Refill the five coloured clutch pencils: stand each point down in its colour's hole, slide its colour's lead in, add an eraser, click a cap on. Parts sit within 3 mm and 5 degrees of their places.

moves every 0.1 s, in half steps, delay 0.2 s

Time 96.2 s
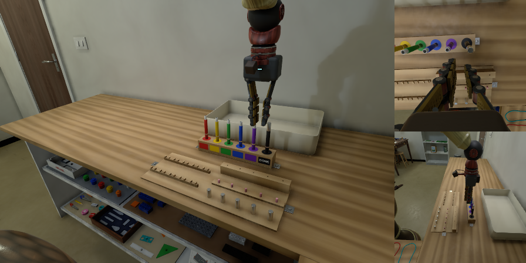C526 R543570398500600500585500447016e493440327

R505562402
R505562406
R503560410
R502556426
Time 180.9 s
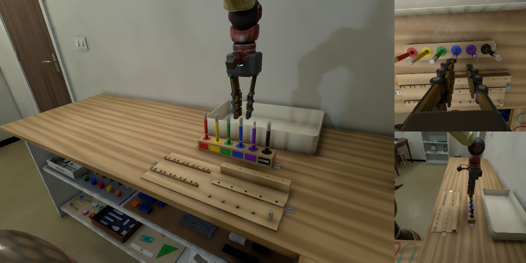C526 R533568413500600500585500447023e487443332

R508540385
R507544388
R507546388
R507544388
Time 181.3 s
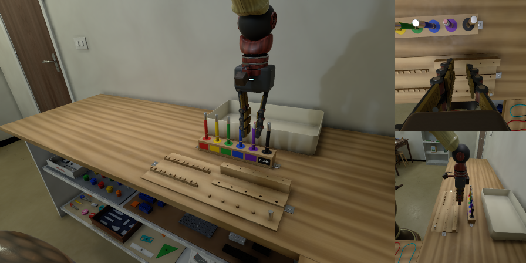C526 R535574387500600501585500447023e489435322

R506544386
R506542393498500501500
R504540404
R505536426
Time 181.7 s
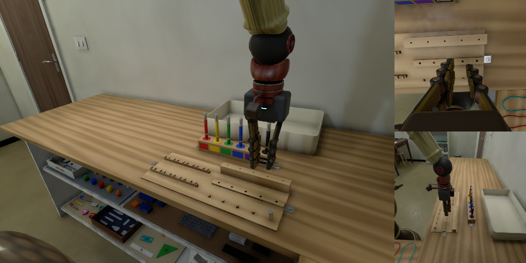C526 R537585364500600501585501447023e493433313

R501534448
R501532473
R496534488
R498534497
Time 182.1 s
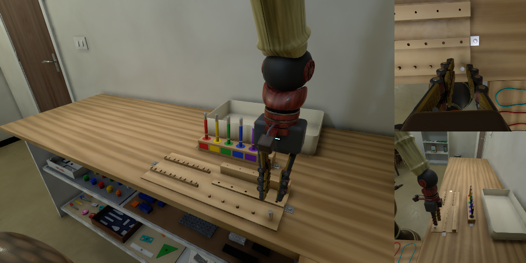C526 R539592349499600501585501447023e498435308

R497532499
R499530498
R499526498
R496518498
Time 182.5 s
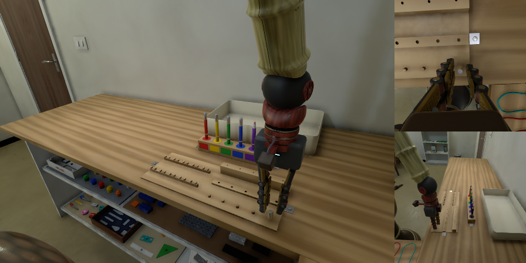C526 R538601346499600500585501447023e501441310

R496508498
hold
hold
hold
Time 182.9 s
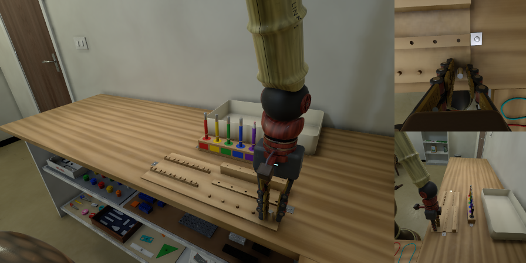C526 R538606346499600500585501447023e502444311

R498496501
R499496503
hold
hold
hold
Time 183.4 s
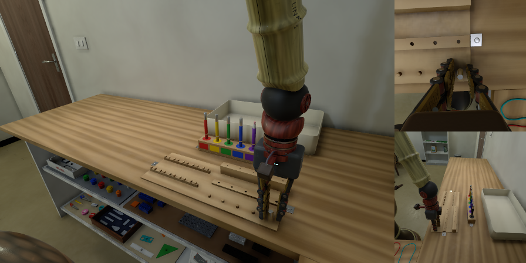C526 R539606347499600500585501447023e502444311

R499496498500500500478
hold
hold
R496496498
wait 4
